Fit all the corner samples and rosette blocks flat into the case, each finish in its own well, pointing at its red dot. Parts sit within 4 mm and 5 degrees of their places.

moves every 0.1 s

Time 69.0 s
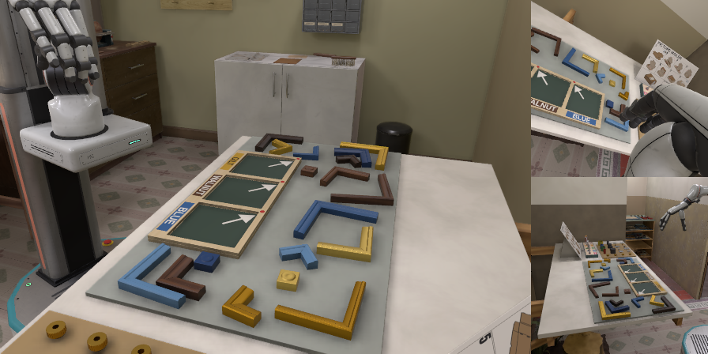C525 R403543465500600499581499441136t521485675i530648677m506649678r482650673l460647646e353481582

hold
B503498502
B511495507
B521490514
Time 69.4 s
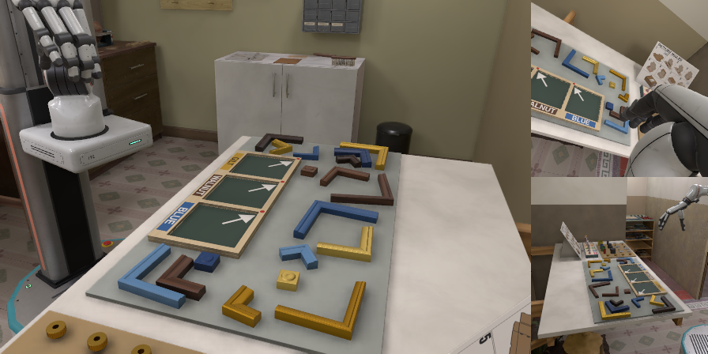C525 R406543463501600499582499442136t521484675i530648677m506649678r482650673l460647646e354481580

B531484521
B541480527
R501501498 B548477532
B553475536
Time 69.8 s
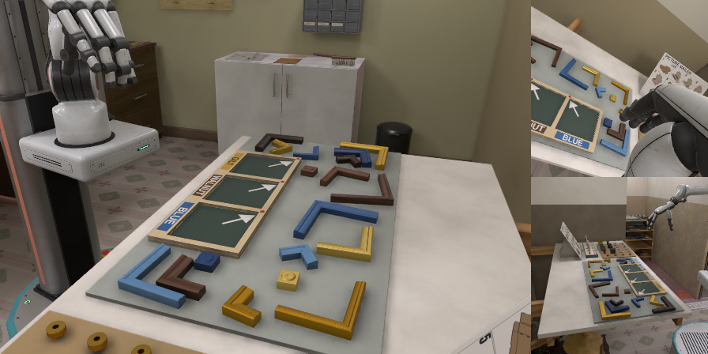C525 R426543451501600499586499450136t521484675i530648677m506649678r482650673l460647646e363481565

B556474538
B558473539
B557473538
B554474536
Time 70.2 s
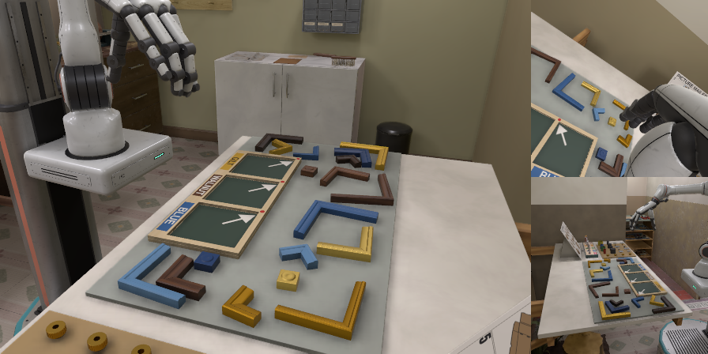C525 R455543437500600499592499460136t521484675i530648677m506649678r482650673l460647646e379481543

B549477534
B542480529
B535483524
B525487517
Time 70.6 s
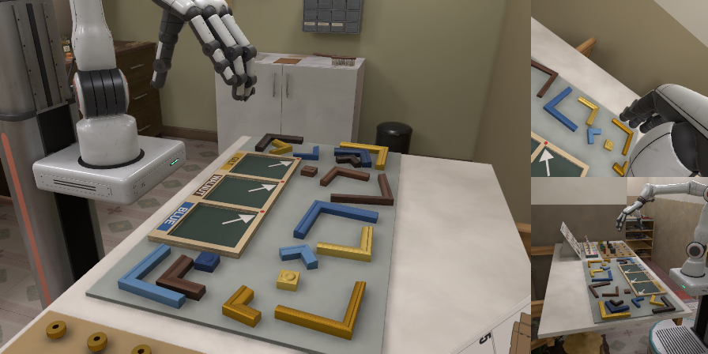C525 R477543429500600500595500468136t521484675i530648677m506649678r482650673l460647646e393481528

B514493510
hold
hold
hold
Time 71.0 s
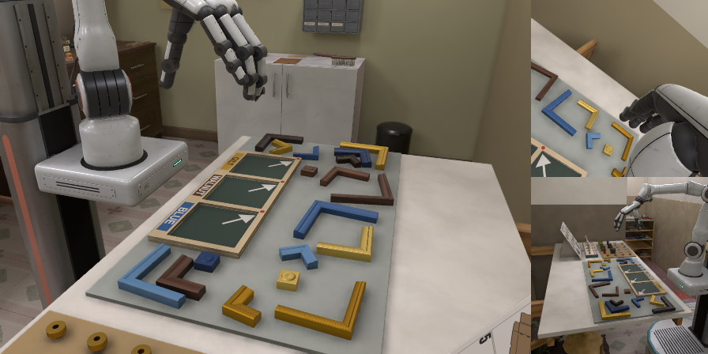C525 R479543429501600499595499469136t521484675i530648677m506649678r482650673l460647646e396481525

hold
hold
hold
hold
R500503500
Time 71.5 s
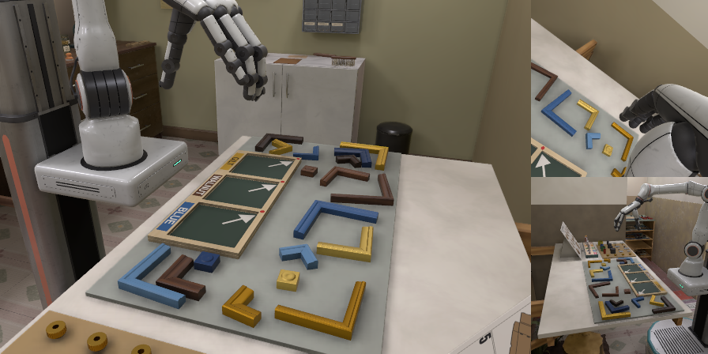C525 R479543429501600499595499469136t521484675i530648677m506649678r482650673l460647646e396481525

R500509500e500509500
R500517501e500518500
R499524501e500522500
R499524500e500521500
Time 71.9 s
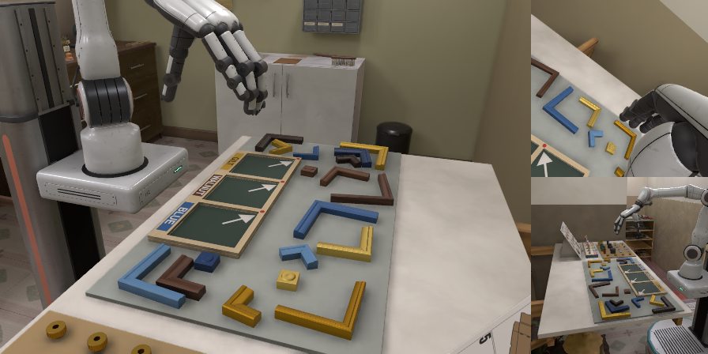C525 R479549429501600499595499469136t521484675i530648677m506649678r482650673l460647646e396488525

R500522500e500520500
R500520500e500520500
R500520500e500520500
R499517500e500520500
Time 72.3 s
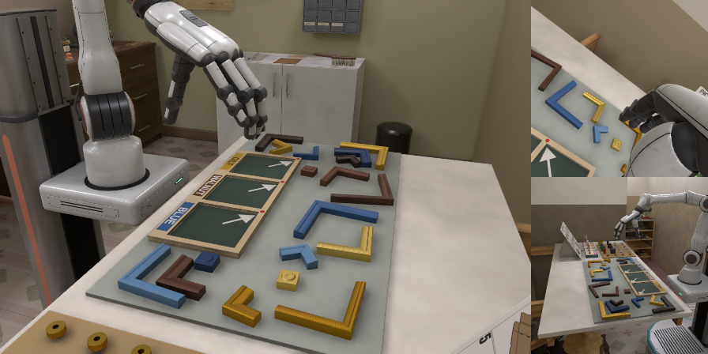C525 R479560429501600499595499469136t521484675i530648677m506649678r482650673l460647646e396496525

R499512500e500520500
R500504500
hold
hold
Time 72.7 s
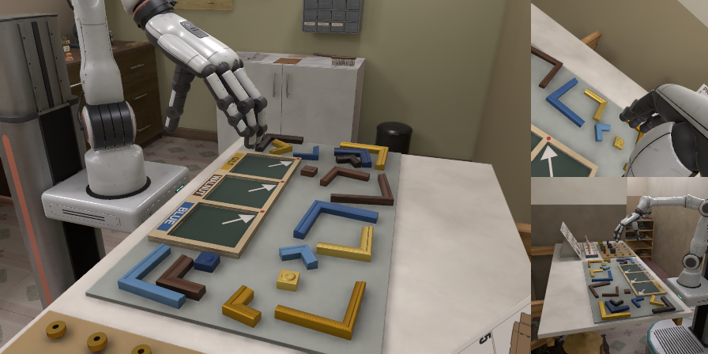C525 R479563429501600499595499469136t521484675i530648677m506649678r482650673l460647646e396502525

hold
hold
hold
Ri498500500m500486500r500495501
Ri495500500m500451489r500467498l502482507
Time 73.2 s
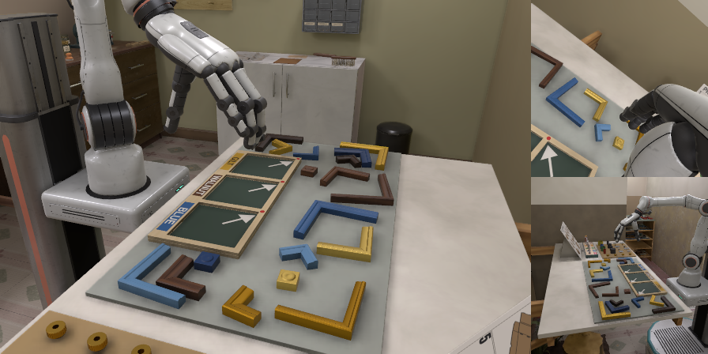C525 R479563429501600499595499469136t521485675i529649677m506640678r482646673l460646646e396501525

Ri493500499m502423457r502419471l506440504
Ri494500499m503434436r503418436l510413472
Rm504466448r503450428l508433436
Rr501488453
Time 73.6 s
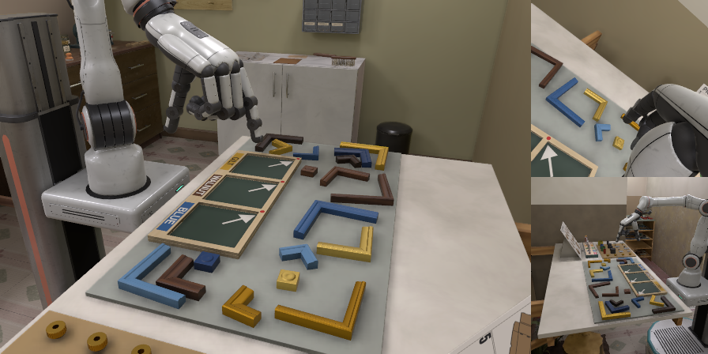C525 R479563429501600499595499469100t521484675i522648676m509562614r485557604l470553604e396501525

Rm500497490r501500483l501498470
Rm500500493r500501496l500502490
Rt500502501i500491502r500500498l500501494
Rt500507501i500485502l500501496
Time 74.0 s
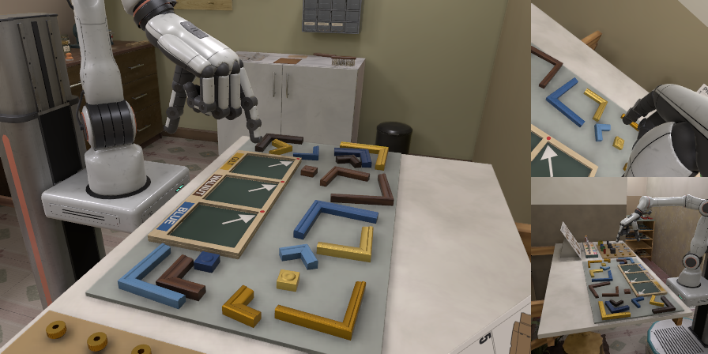C525 R479563429501600499595499469096t521485675i522643677m509562605r486557594l470555586e396501525

R499501500t500512501i500482501
R499504498t500514501i500487500
R500507496i500488500
R500510495i500486500
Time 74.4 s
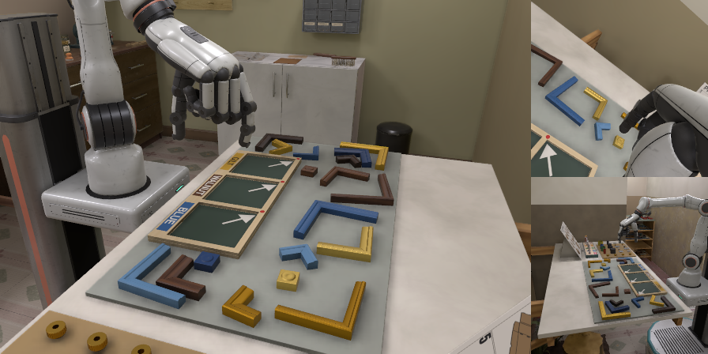C525 R479566428501600499595499469070t522501678i522623678m509562605r486557594l469556585e396501524

R499512494t500502498i500487500
R498514494t500508499i500487500
R499515494t500511500i500488500
R499515493t500512500i500488500
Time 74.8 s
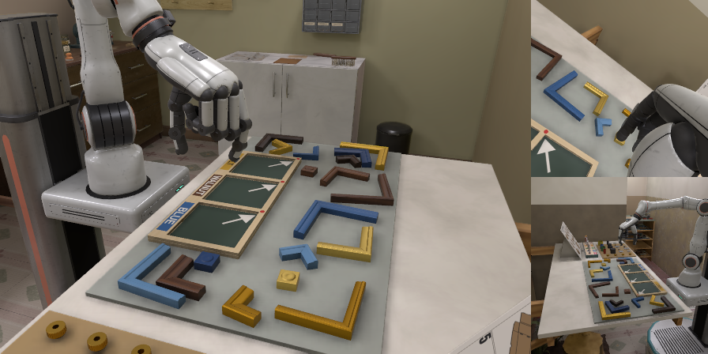C525 R479572425500600500595499469053t522510677i522606678m509562605r486557594l469556585e397501522

R499515493t500512500i500496500
R499515494t500511500i500496500
R499515494t500511500i500497500
R499515494t500511500
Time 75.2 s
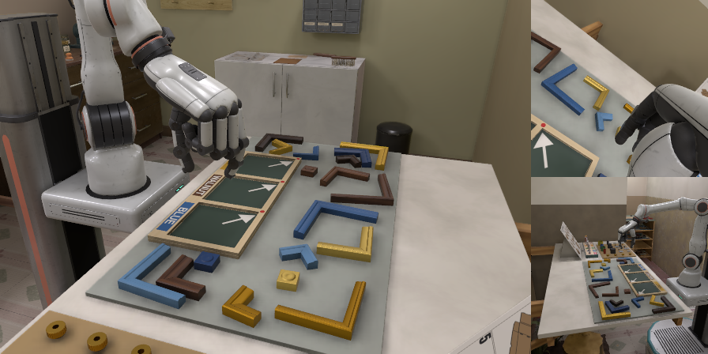C525 R478579422501600500595499469036t522524677i522601678m509562605r486557594l469556585e399501519

R499515494t499512500i499498500
R499515494t500504499i500494499m500500499r500500499l501500499
R499515493t500501500i500499500m500500501r501500500l501500500
R499515494t500501500i500499500m500500501
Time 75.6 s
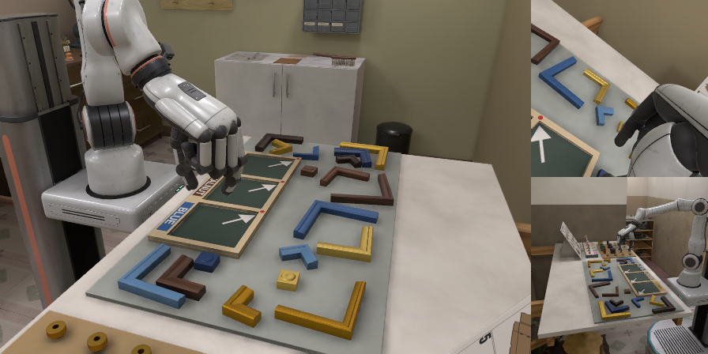C525 R478586419500600500595499469028t521530676i522598678m509562605r486557593l470556584e401501516

R499515494t501511499i501492499m500500498r500500498l500500498
R499514494t500501500i499501500m499500500r499500500l500500501
R499515494t500500501m500500501l500500501
R499515494t499497501
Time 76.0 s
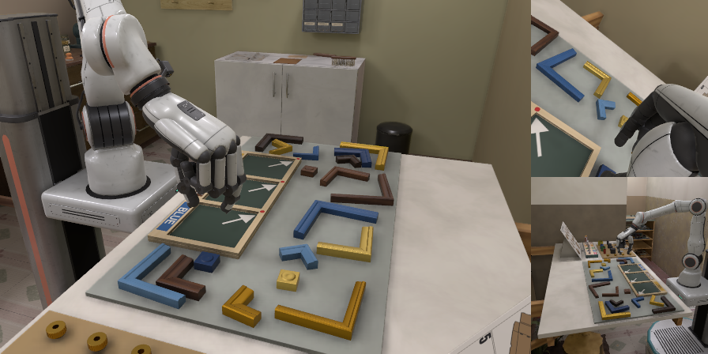C525 R478593416500600500595500469025t521534677i522598678m509562606r486557593l470555585e402501512

R499514494
R499515493
R499515494
R499514494
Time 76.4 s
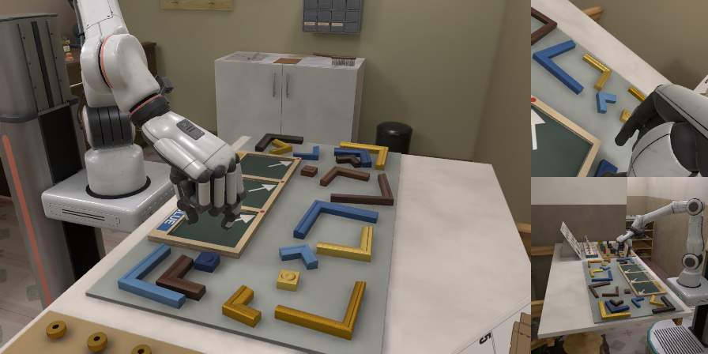C525 R478599413500600500595499469025t521534677i521599678m509562606r486557594l470556585e404501508

R499515494
R499514494
R499514495
R500511495
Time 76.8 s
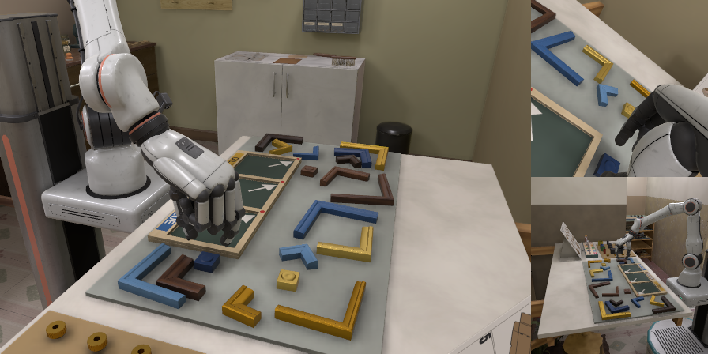C525 R477606410500600500595499469025t521534677i521599678m509562606r486557594l470556585e406502503

R500508496
R499504498
R499501500
R500500500
hold
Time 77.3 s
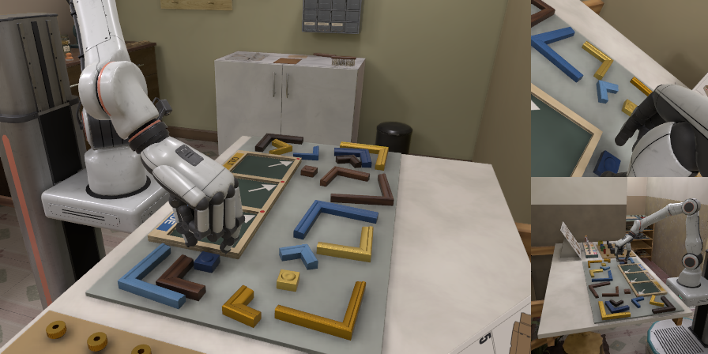C525 R477608409501600499595499469025t521534677i521599678m509562606r486557594l470556585e407502502

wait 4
R499499501
hold
R499499501
hold
hold
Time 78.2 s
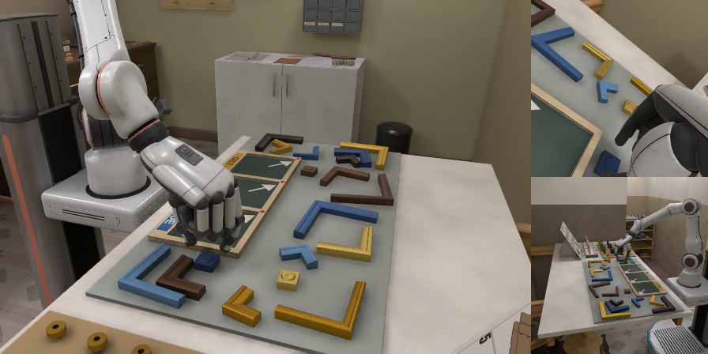C525 R477608409501600499595499469025t521534677i521599678m509562606r486557594l470556585e407502502

R500505500
R501511499
R501514499
R500514500500500499500
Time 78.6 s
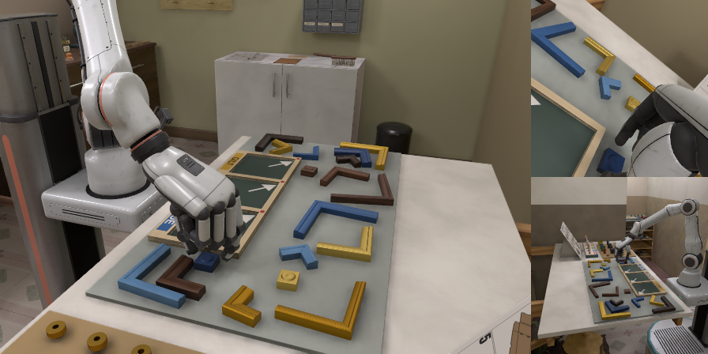C525 R477613409501600500595499469025t521534677i521599678m509562606r486557594l470556585e407503500

R500511500
R500508500t500505500i500498500
R500505501t500507499i500493500
R499503501t500507500i500496500
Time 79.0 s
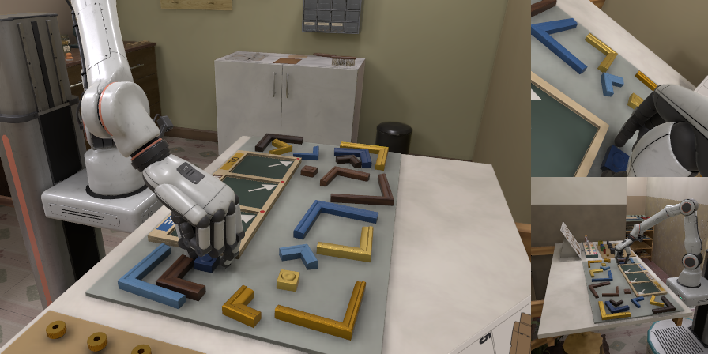C525 R477615408501600499595499469022t521535677i521595678m509562606r486557594l470556585e408503498

R500504501i500496500
Rt500506500i500496500
Rt500507499
Rt500508498i500497499m500500499l501500499
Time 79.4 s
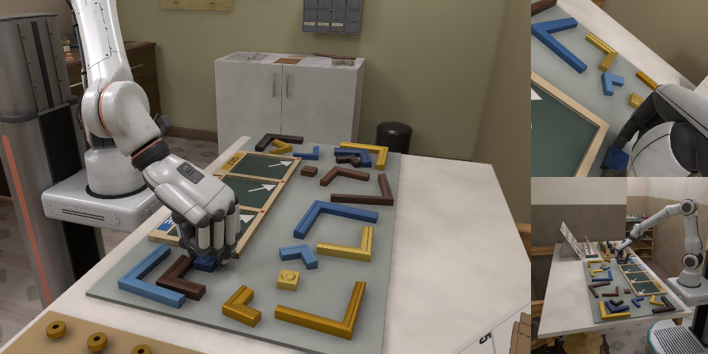C525 R477615409500600500595500469019t521537678i522592678m509562606r486557594l470556585e408503498

R501503501t501515496i501491497m500500496r500501497l501500497
R500499501t502522495i502485496m500499495r500500496l501500496
R500494501t502522495i502485496m500500495r500500496
R500485500i503483495m500500495r500500496l501501496
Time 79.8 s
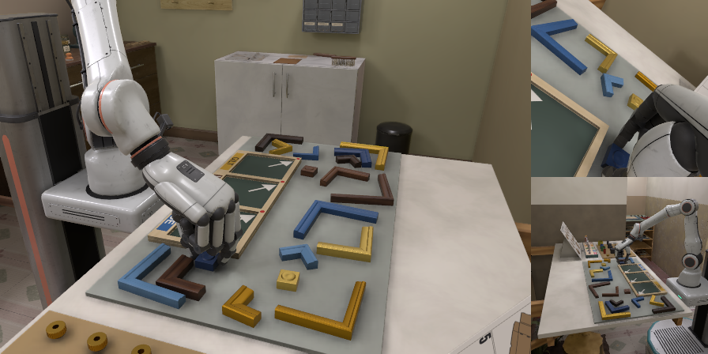C525 R477614409501600500595499469014t521541677i522592678m509561600r486557589l470556581e408503499

R499478501m500500495r500501496
R498477503t501518495m500500496r500501496l501501497
R495479508m500500496r500501496l500501497
R487486518m500500496r500501496l500501497
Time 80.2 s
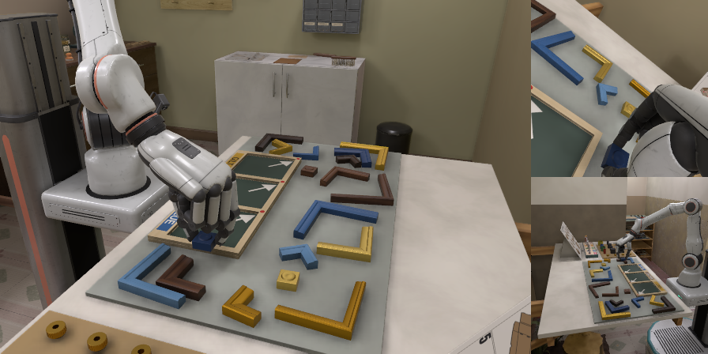C525 R476604411501600499595498469014t521541677i522592678m509562594r486558584l470557577e406502504

R479493530t502518495m500500496r500501496l500501497
R474498538m500501496r500501497l500501497
R473500541
R477503535i502483495m500502498r499502498l500501498
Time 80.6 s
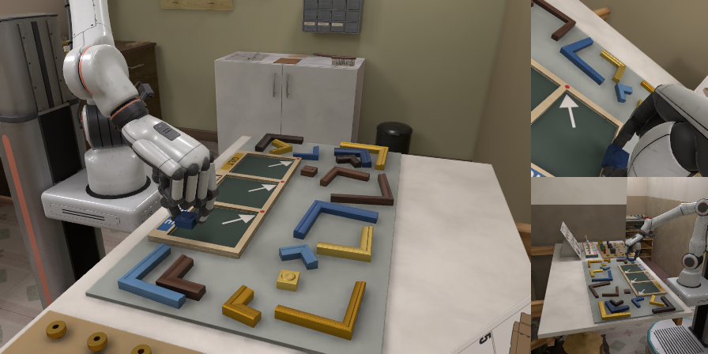C525 R465604427502600498595497469015t521541677i522592678m510563590r486559581l469559573e399501521

R484505524
R492507512
R497507504
R499505501
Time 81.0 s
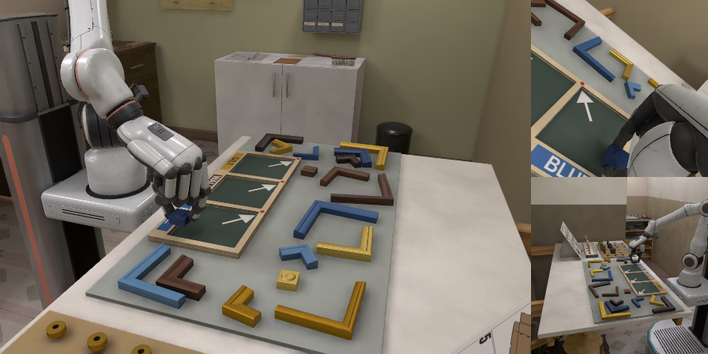C525 R461606432502600499595498469016t521541677i522592678m510564589r485560580l469559572e397502528

hold
hold
hold
R500505500500500502500
R500509499500500503500
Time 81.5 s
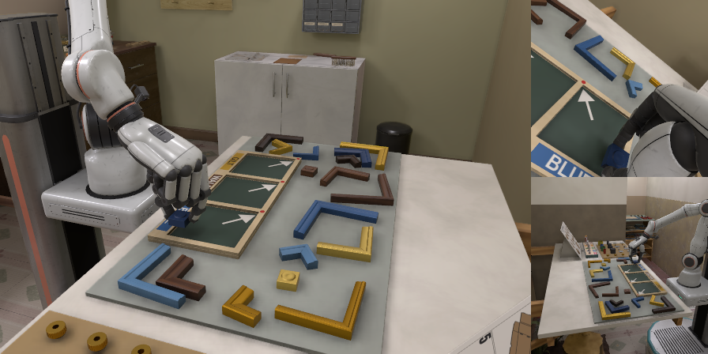C525 R461608432500600499595500469016t521541677i522592678m510564589r485560580l469559572e397502527

R501511500500500502500
R501511500500500501500
R500509500500500501500
R499505500
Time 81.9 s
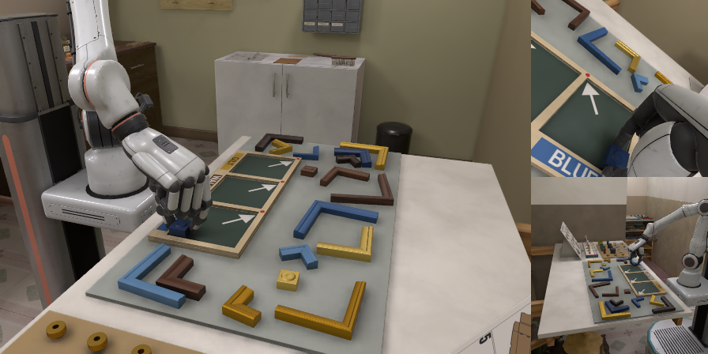C525 R461612432498600500595502469016t521541677i522592678m510564589r485560580l469559572e398501524

R498503500
R498503499t501513497i501487497r500501499
R497502499t500504499i500495499
R496502499t499499500i501500500r500499500
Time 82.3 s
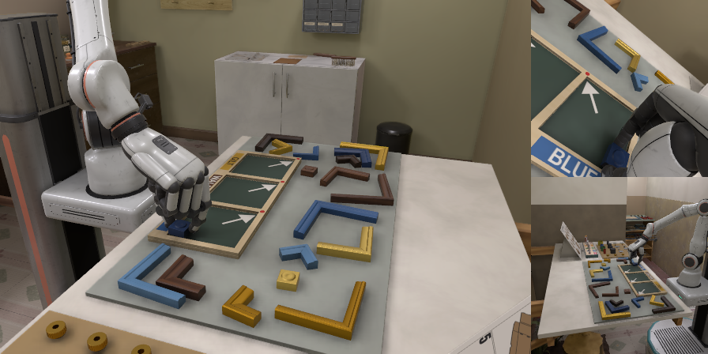C525 R461612431497600500595503469015t522542676i521593678m510564589r486561579l469559572e398501524

R498503499500500500500t499498500i501500499r500499500
R500503499500500501500t499497500i501500499
Rt499496500i500501499
Rt498494500i500503500
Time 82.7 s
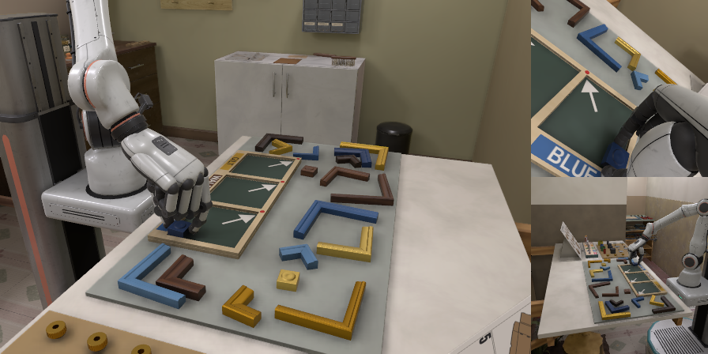C525 R460612431496600500595504469018t523540676i522595678m510564589r486560580l469559572e398501523

Rt498493501
Rt498492501
Rt498492501i500499500
R499499500
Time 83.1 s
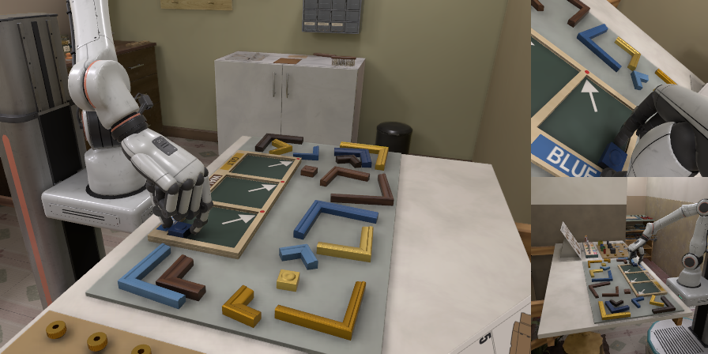C525 R460612431496600500595504469022t522538676i522598678m510564589r486560580l469559572e398501523

R500496500t498494501
R501490500t499497501m500499502r500500502l500499501
R501484500t500498500i499505500m500499508r501497504l500498505
R503481499500501500500t501494500i499511501m499499508r501498508l500498504
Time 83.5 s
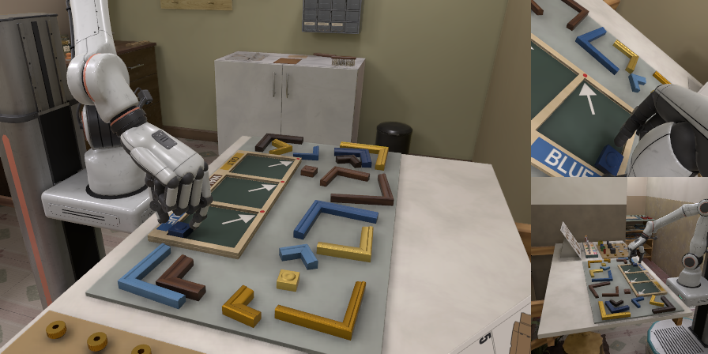C525 R461608431496600500595503469028t520530677i522598678m510563592r486559582l468558574e397501525

R507480497500503500500t501493500i499512501m499500509r500499506l501498508
R518482494500508500500i500508500m500500508r499500504l501500505
R529486490500513499500m500499507r499500503l501500504
R536493488500516499500r500500503l501500502
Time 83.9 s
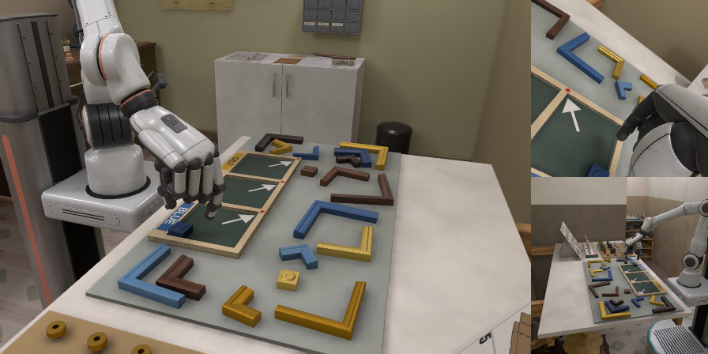C525 R468601428497600501591503458041t521524677i521609678m509562603r486557588l469557581e396501525

R539497487499517499500r500500503l500500502
R540499487498517499500r500500503l500500502
R538499488498516498500r500500503l500499502
R537500489498515498500
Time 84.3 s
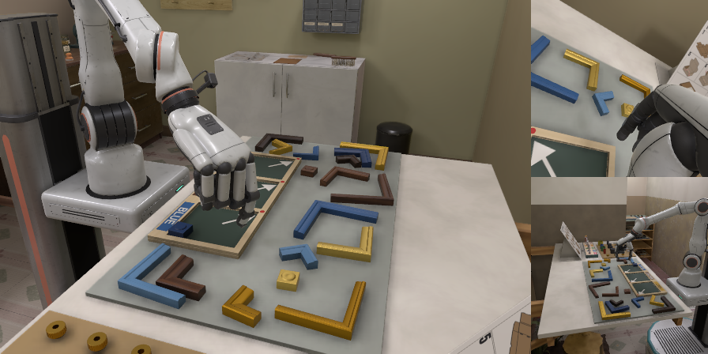C525 R485600423497600501577503436041t521523677i521610678m509562605r486557592l469556584e400501517

R536501489498515498500l501499501
R536503489498515498500
R535505489497514498500
R536507489497515498500
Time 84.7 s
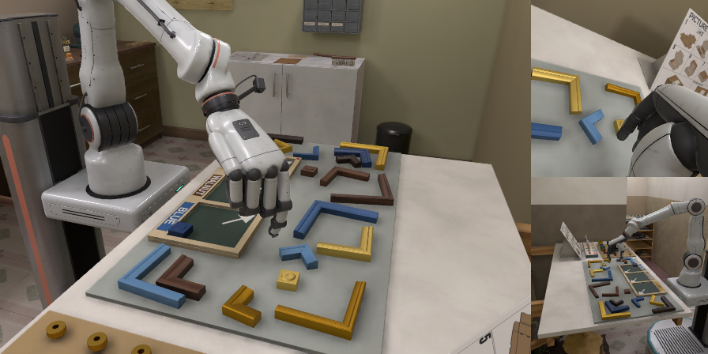C525 R499601418499600501563501422041t521523677i521610678m509562605r486557593l470555585e408501509

R537509489498516498500
R537510488498516499500
R535510489498514499500
R528508491498511499500
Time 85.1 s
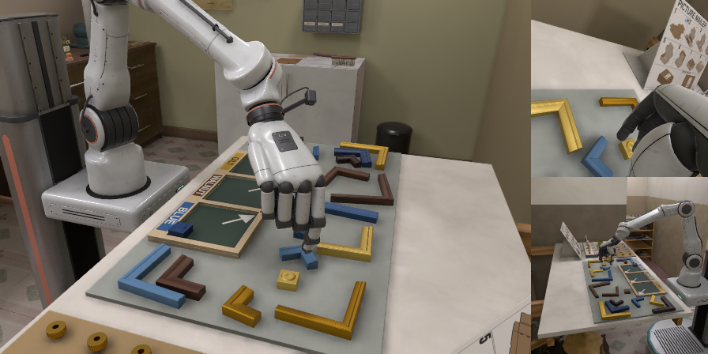C525 R518606413501600499540499409041t521523677i521610678m509562605r486557593l470555585e422505500

R516505495498507499500
R506502498
R500500500499501500500
hold
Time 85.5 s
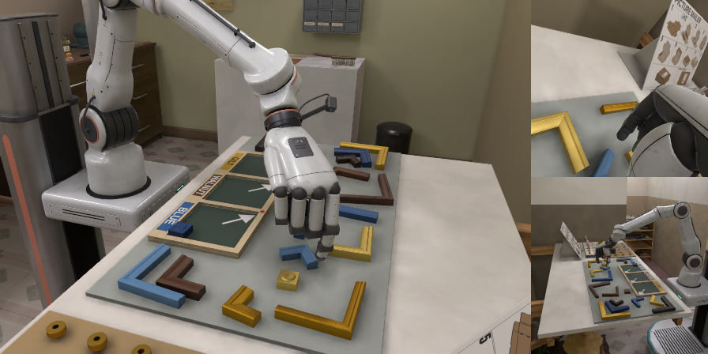C525 R522607411501600497534497406041t521523677i521610678m509562605r486557593l470555585e426507498

hold
R498505501500500499500
R497510502
R497513502
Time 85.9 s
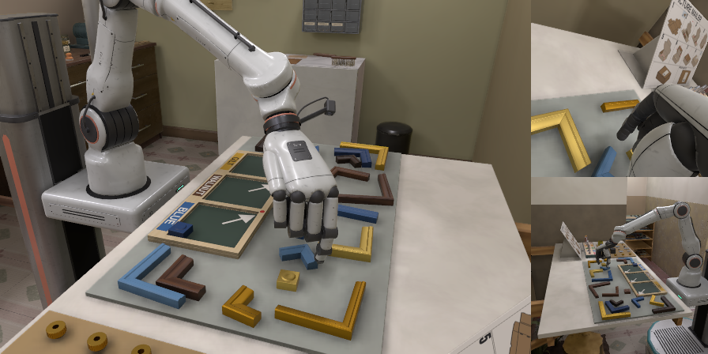C525 R522610412501600497534497406041t521523677i521610678m509562605r486557593l470555585e426507498

R498512502
R498510501
R498508501500500499500t500504500i500498500
R499505500t500507500i500495500
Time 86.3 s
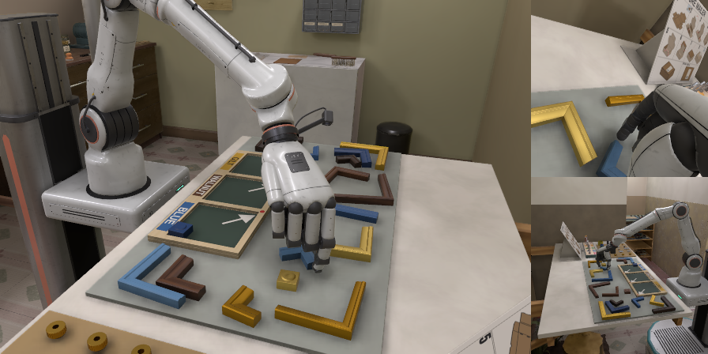C525 R521614412502600497534497406041t521524677i521610678m509562605r486557593l470555585e427507497

R499502500
R499501500t500506499i500495500
Rt500506499i500495500
hold
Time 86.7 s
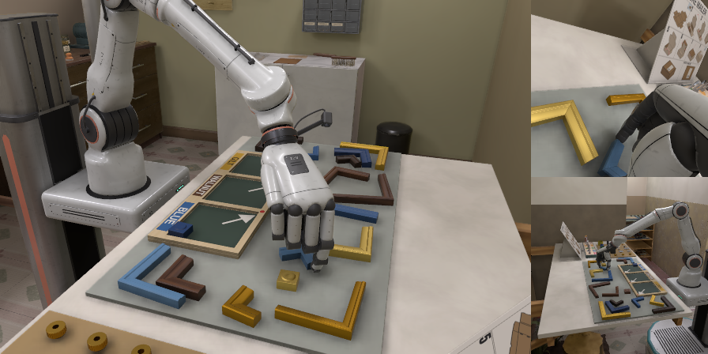C525 R521615412502600498534497406033t521528677i522603678m509561605r486557593l470555585e427507497

Rt500506499i500496499l500500499
Rt501513498i501490498m500500496r500500496l500500497
R499498500t502520496i502484496m500500495l501500496
R499494501i502484497r500500496l501501496
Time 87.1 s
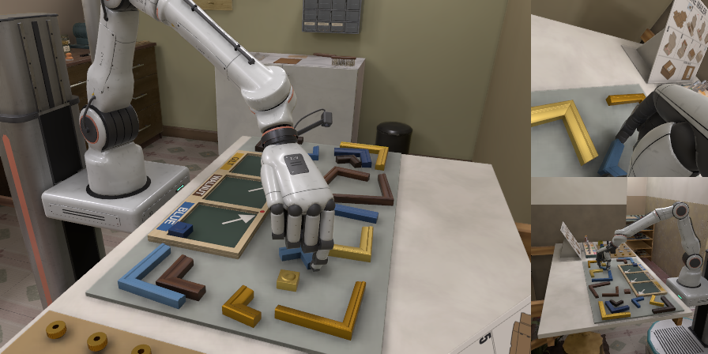C525 R521615412502600498534497406030t521531676i522602677m509562601r486557590l470556581e427507497

R500485501i501483497m500500495r500500496l501501496
R499477501t501518497r500500496l501501496
R496473501500501500500i502483497m500500496r500501496
R491474503500503500500m500500496r500501496l500501497
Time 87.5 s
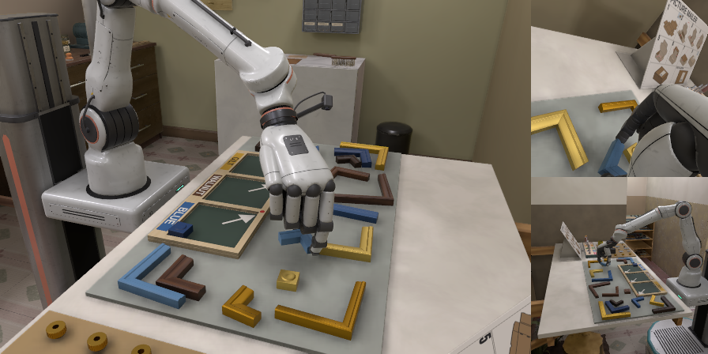C525 R521607412502600497533497406030t521531676i521602678m509562596r486557586l470557577e424506499

R479482508500507500500
R465489513500511500500m500500496r499501496l500501497
R452495517500514501500t501517497m500501496l500501497
R443498521500517501500
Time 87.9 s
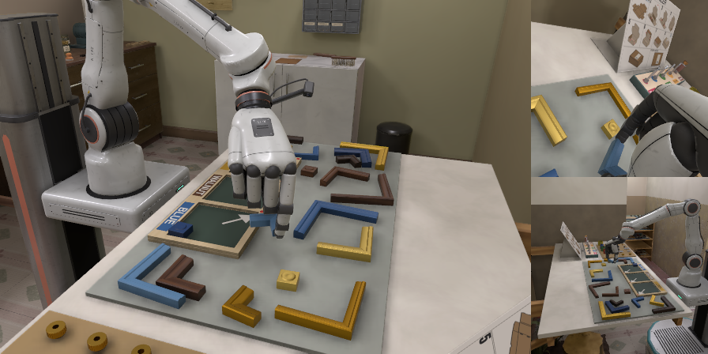C525 R503601419502600497515496401030t521531676i522602678m509562590r486558581l469558573e414502506

R440500523500519501500m500502498r500502498l500501498
R440500522500519501500
R442501521501518502500
R447502520501517502500
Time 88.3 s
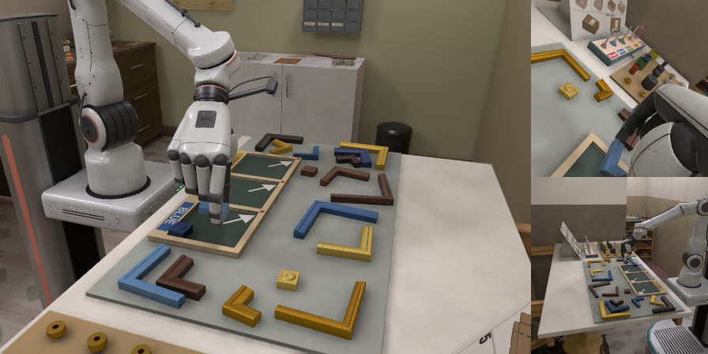C525 R478601428502600496488496401031t521531676i522602678m509564589r486560579l469559572e398501518

R461506515501513502500t502516497i501484497r499501500
R473510510501509502500
R486511504
R495510501
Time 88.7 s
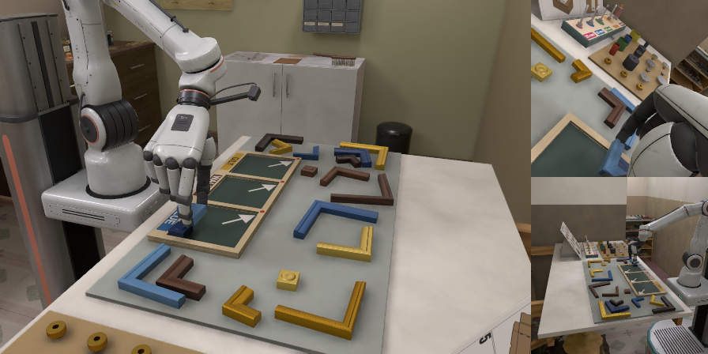C525 R468605432502600496477497403031t521531676i521602678m509564589r486561580l469559572e392501522

R499507500
R500504500i502485497
hold
hold
hold
